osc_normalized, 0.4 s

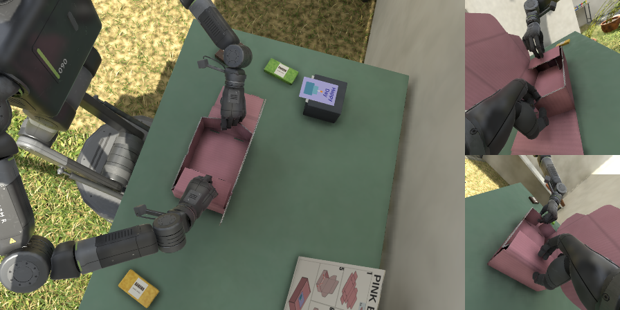R 422 -161 89, 16 21 -96, 6 97 22, 34, tips 15 21 124, 23 70 124, 6 70 125, -10 41 63, -21 39 57. L 409 82 39, -6 -32 -95, -31 91 -29, 0, tips 17 -37 106, 19 -51 108, 6 -45 63, -10 -43 56, -22 -42 50. Base. Camera 544 -383 1153, -7 32 -94, 96 29 3

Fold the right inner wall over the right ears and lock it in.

[0.008, -0.001, -0.008, -0.012, -0.014, 0.002, 0.68, 0.004, 0.031, -0.002, 0.001, -0.026, -0.005, 0.000, -0.021, 0.000, 0.001, -0.001, -0.013, -0.004, 0.001, -0.010, 0.008, -0.003, -0.005, 0.000, 0.000, 0.000, 1.00, 0.000, 0.000, 0.000, 0.000, 0.000, 0.000, 0.000, 0.000, 0.000, 0.000, 0.000, 0.000, 0.000, 0.000, 0.000, 0.002, 0.000, 0.000]
